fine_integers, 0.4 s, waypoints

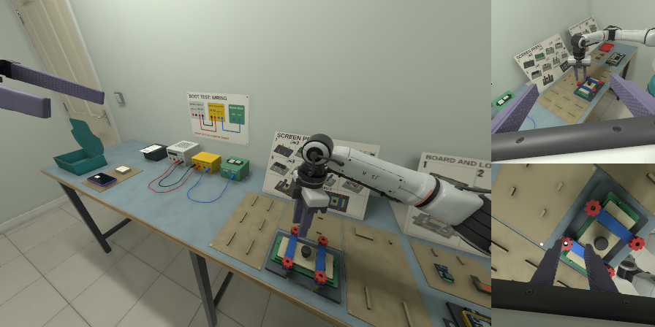R 486 -223 94, 0 0 -100, -100 9 0, 40. L 463 218 471, 12 -92 -38, -99 -14 3, 128. Base. Camera 160 -12 505, 87 -12 -48, -13 -99 0
48596,-22316,9385,-21172,23156,-14,4014,46292,21792,47075,16225,-13791,10482,12800,0,0,0

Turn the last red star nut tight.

36761,-23016,9675,-26181,17372,26,4014,46269,21741,47101,16230,-13798,10482,12800,-2,-3,2
